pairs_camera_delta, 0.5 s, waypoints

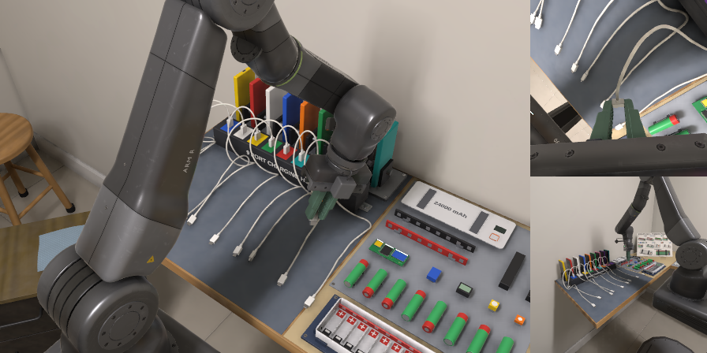R 97 67 988, -30 74 60, 92 6 39, 15. Base. Camera 836, -2 -74 -67

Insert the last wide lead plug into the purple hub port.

position x=+55 y=-63 z=+62 rotation rx=+34.7 ry=-21.5 rz=-13.3 grip=-15 | base forward=+0 left=+0 turn_left=+0.0
